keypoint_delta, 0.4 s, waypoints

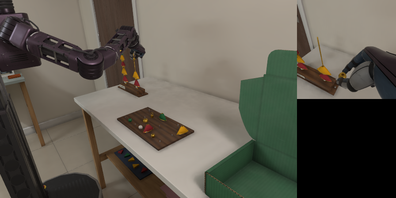R -95 206 1105, -37 82 44, 78 0 63, 5, tips 14 27 105, 13 52 106, 6 37 54, -8 35 48, -18 35 44. Base. Camera 458, -3 38 93, 100 9 0

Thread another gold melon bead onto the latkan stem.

R498458583509500510504500503t501507498i501491497m499500501r500500501l500500500 B500500500
